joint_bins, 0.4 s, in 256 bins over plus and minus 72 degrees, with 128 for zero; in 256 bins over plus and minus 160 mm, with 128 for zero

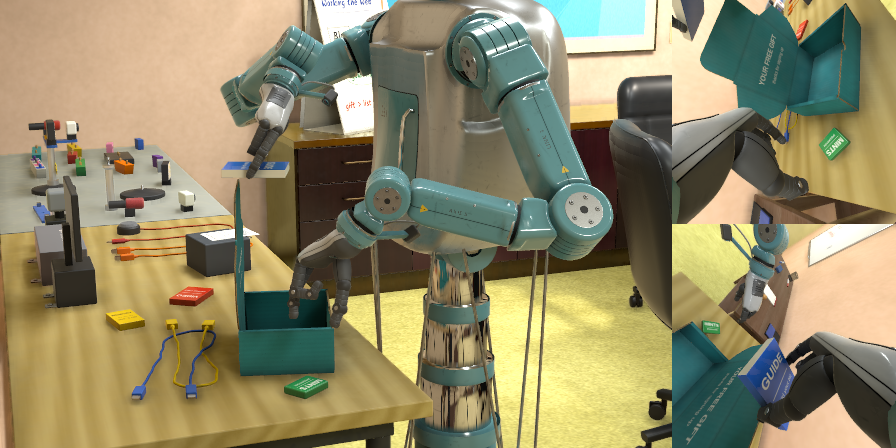R joints 71 10 -70 119 39 -90 16, 399 67 1112, 40 -14 -91, 35 94 1, 47, tips 15 4 125, 16 88 126, 6 45 63. L joints -13 37 3 127 45 -65 -40, 368 292 918, 25 19 -95, -60 80 0, 41, tips 15 -9 125, 16 -85 126, 6 -44 74. Torso joints 396. Base. Camera 802 1771 1416, -30 -93 -23, -95 31 -2

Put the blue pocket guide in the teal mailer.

119 125 116 134 117 130 132 87 127 128 128 128 128 128 128 128 128 127 118 112 116 115 142 122 109 128 128 128 128 128 128 128 128 128 128 128 128 128
